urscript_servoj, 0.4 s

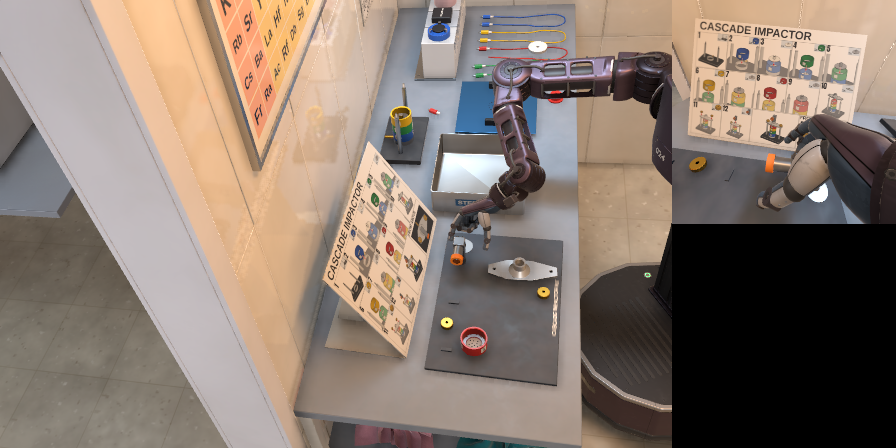R joints 88 36 -104 112 32 -77 146, 569 -71 858, 40 41 -82, 71 -70 0, 48, tips 12 -2 104, 13 80 105, 6 37 62, -8 34 55, -18 33 50. Torso joints 565. Base. Camera 1004 934 2142, -10 -68 -73, -94 30 -15
servoj([1.5381, 0.6263, -1.8114, 1.9517, 0.5643, -1.3495, 2.5410])
rq_move(103)
set_thumb([0.012, -0.002, 0.104])
set_index([0.013, 0.080, 0.105])
set_middle([0.006, 0.037, 0.062])
set_ring([-0.008, 0.034, 0.055])
set_little([-0.018, 0.033, 0.050])
set_torso([0.565])
set_base([0.000, 0.000, 0.0000])

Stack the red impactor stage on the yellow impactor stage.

servoj([1.4604, 0.3044, -1.7851, 1.6518, 0.5237, -1.3324, 2.6014])
rq_move(102)
set_torso([0.570])
